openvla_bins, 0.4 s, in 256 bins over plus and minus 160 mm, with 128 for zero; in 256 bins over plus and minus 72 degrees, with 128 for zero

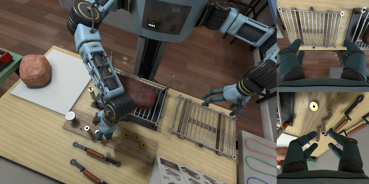R -156 152 569, -46 48 75, 18 87 -46, 28, tips 19 -22 131, 19 22 131, -19 23 131, -19 -23 131. L 344 56 586, -14 49 86, -93 -36 4, 105, tips 18 61 131, 19 -61 131, -19 -61 131, -19 61 131. Base. Camera 744, 13 -48 -87

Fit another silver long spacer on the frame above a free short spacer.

123 147 160 128 128 128 65 128 128 128 128 128 128 128 128 128 128 128 128 128 128 128 128 128 128 240 128 128 128 128 128 128 128 128 128 128 128 128 128 128 128
